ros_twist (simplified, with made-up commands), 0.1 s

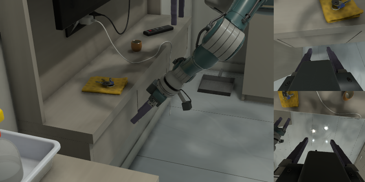R 295 17 349, 0 0 -100, 0 -100 0, 80. L 343 293 108, 64 0 -77, 0 -100 0, 53. Camera -57 1306 762, 33 -82 -46, -93 -35 -3

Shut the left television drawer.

right_twist: {linear: {x: 0.000, y: 0.000, z: 0.000}, angular: {x: 0.00, y: 0.00, z: 0.00}}
right_gripper: {position: 0.080}
left_twist: {linear: {x: 0.001, y: 0.004, z: 0.001}, angular: {x: 0.00, y: 0.00, z: 0.00}}
left_gripper: {position: 0.080}
